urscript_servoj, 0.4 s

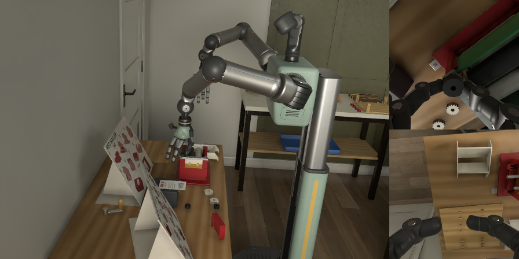R joints 137 55 -128 123 -78 23 62, 438 -302 309, 0 0 -100, 0 100 0, 27, tips 0 -23 129, 23 102 129, 0 21 130, -23 102 129. L joints 109 15 -127 100 -56 13 -140, 513 82 143, -1 0 -100, -68 -73 1, 18, tips 0 17 144, 23 -78 145, 0 -18 146, -23 -86 141. Torso joints 811. Base. Camera 449 1792 909, 1 -94 -35, -100 -3 6
servoj([2.3991, 0.9551, -2.2362, 2.1507, -1.3666, 0.3950, 1.0773]) # right
rq_move(201) # right
set_thumb([0.000, -0.023, 0.129]) # right
set_index([0.023, 0.102, 0.129]) # right
set_middle([0.000, 0.021, 0.130]) # right
set_ring([-0.023, 0.102, 0.129]) # right
servoj([1.9015, 0.2695, -2.2112, 1.7453, -0.9773, 0.2295, -2.4501]) # left
rq_move(219) # left
set_thumb([0.000, 0.017, 0.144]) # left
set_index([0.023, -0.078, 0.145]) # left
set_middle([0.000, -0.018, 0.146]) # left
set_ring([-0.023, -0.086, 0.141]) # left
set_torso([0.811])
set_base([0.000, 0.000, 0.0000])

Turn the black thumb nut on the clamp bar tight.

servoj([2.3997, 0.9559, -2.2362, 2.1518, -1.3669, 0.3948, 1.0777]) # right
set_index([0.023, 0.102, 0.130]) # right
set_middle([0.000, 0.022, 0.130]) # right
set_ring([-0.023, 0.102, 0.130]) # right
servoj([1.9020, 0.2695, -2.2104, 1.7460, -0.9786, 0.2303, -2.4498]) # left
rq_move(251) # left
set_thumb([0.000, -0.018, 0.122]) # left
set_middle([0.000, 0.032, 0.109]) # left
set_ring([-0.023, -0.080, 0.144]) # left
